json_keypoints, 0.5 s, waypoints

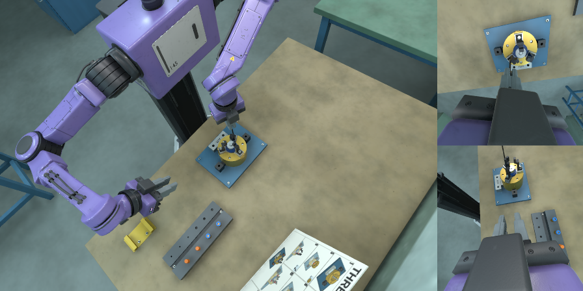R 383 -353 193, 0 71 -71, 100 0 0, 20. L 388 -83 174, 0 0 -100, -36 -93 0, 3. Base. Camera 715 -342 898, -38 22 -90, 74 66 -15
{"right": {"points": [382.8, -438.5, 277.2, 362.9, -353.4, 192.5, 403.2, -353.4, 192.6]}, "left": {"points": [387.5, -82.9, 293.9, 383.6, -93.4, 173.8, 392.1, -71.8, 173.9]}, "base": [0.0, 0.0, 0.000]}

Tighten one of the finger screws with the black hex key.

{"right": {"points": [383.1, -437.2, 277.4, 363.3, -352.8, 192.0, 403.5, -352.8, 192.1]}, "left": {"points": [387.3, -82.3, 293.8, 383.6, -92.4, 173.9, 391.0, -73.5, 173.8]}, "base": [-0.6, 0.0, 0.001]}
